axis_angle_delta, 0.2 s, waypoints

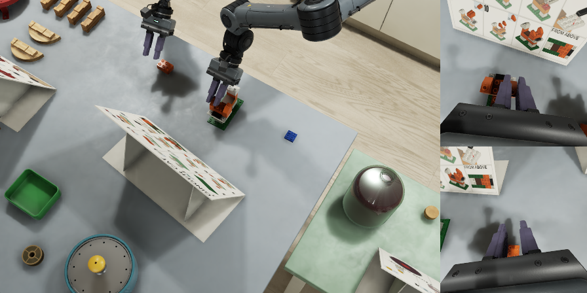R 472 -317 107, 70 12 -71, 17 -98 0, 26. L 508 -56 101, 69 2 -72, 2 -100 0, 14. Camera 1224 421 1484, -38 -24 -89, -54 84 0

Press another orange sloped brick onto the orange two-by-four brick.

right position: 0.0 0.0 0.1
left position: 0.0 0.0 0.1; rotation: 0.19 0.96 0.21 0.2; gripper: 2.6
